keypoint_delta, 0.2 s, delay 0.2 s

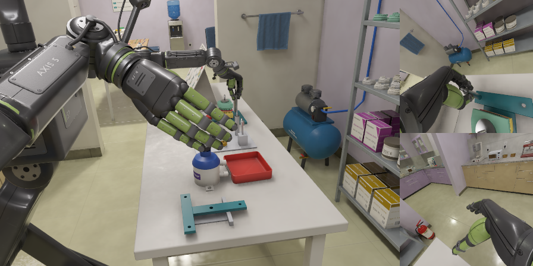R 7 169 444, 70 66 28, 36 0 -93, 96, tips 15 -12 123, 21 106 124, 4 106 125, -13 107 122, -28 104 102. L 137 409 1299, 4 100 3, -74 5 -67, 7, tips 17 -32 124, 25 -53 125, 5 -55 125, -10 -43 56, -22 -42 51. Base. Camera 497, -2 41 91, 100 6 0

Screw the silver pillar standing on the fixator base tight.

R500500501500500499500500499t500500500i500500500r500500500l500500500 L500500502490501489511500508t499508500i501489500m500491500r500501502l500501501 B500500500
